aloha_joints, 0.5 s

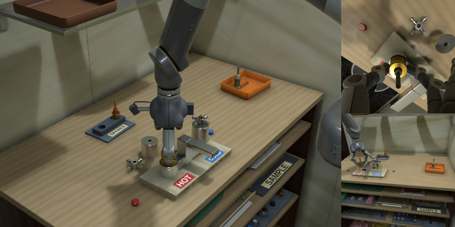R joints -20 55 -17 104 24 31 25, 584 59 95, 0 0 -100, 61 -79 0, 33, tips 0 -29 175, 30 119 162, 0 27 177, -30 120 161. Torso joints 909. Camera -88 923 860, 53 -68 -51, -79 -61 0
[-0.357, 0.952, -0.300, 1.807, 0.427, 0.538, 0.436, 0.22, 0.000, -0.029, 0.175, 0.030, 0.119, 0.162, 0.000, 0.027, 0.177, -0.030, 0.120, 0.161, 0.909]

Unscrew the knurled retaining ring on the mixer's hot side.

[-0.186, 0.923, -0.093, 1.810, 0.065, 0.476, -0.208, 0.12, 0.000, -0.002, 0.165, 0.030, 0.105, 0.172, 0.000, -0.013, 0.159, -0.030, 0.105, 0.171, 0.909]
